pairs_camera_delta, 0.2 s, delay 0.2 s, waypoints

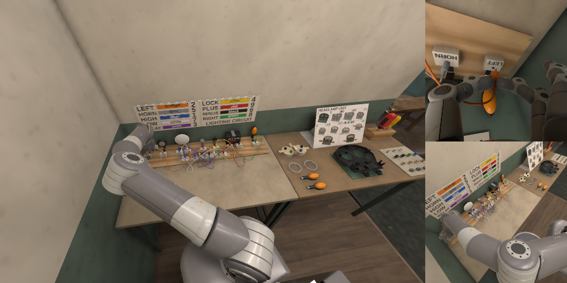R -442 72 1038, -32 43 84, -89 17 -43, 4, tips 0 -16 159, 30 94 176, 0 11 161, -30 94 177. Base. Camera 889, 0 -71 -71

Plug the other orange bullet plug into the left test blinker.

position x=-18 y=-10 z=+32 rotation rx=+11.6 ry=+0.7 rz=-7.6 grip=-4 thumb thumb_x=+0 thumb_y=+17 thumb_z=-11 middle middle_x=+0 middle_y=-25 middle_z=-17 ring ring_x=+0 ring_y=+0 ring_z=+0 | base forward=+0 left=+0 turn_left=+0.1
